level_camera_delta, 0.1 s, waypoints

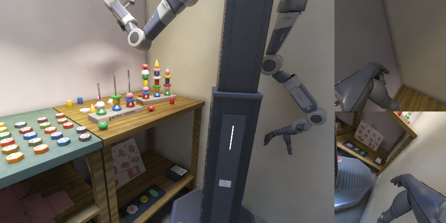R 579 466 800, 0 100 0, -62 0 78, 96, tips 15 -12 123, 21 106 124, 4 106 125, -13 107 122, -28 104 102. L -229 -111 1267, 38 85 36, 18 31 -93, 59, tips 15 3 124, 14 -97 126, 6 -44 74, -10 -41 66, -21 -39 60. Base. Camera 1172, 0 32 95, 100 -1 0

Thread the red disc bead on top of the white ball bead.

R500499500 L545515540487533502501t500501500i500500500m500500500r500500500l500500500 B500500500
